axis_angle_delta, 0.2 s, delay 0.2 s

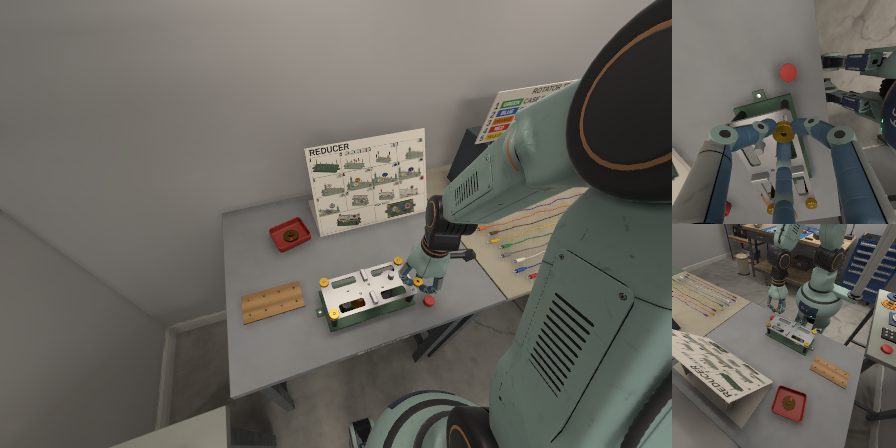R 327 -64 117, 0 0 -100, -80 61 0, 19, tips 0 -18 146, 16 9 146, -15 8 146. Base. Camera 45 197 715, 65 -11 -76, -17 -99 0

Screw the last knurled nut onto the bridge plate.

position: -0.2 0.2 -1.2; rotation: 0.00 -0.01 1.00 9.2; gripper: 0.5; thumb: 0.0 1.2 -0.5; index: -1.5 -0.9 -0.9; middle: 1.5 -0.9 -0.8
base: 0.0 0.0 0.0
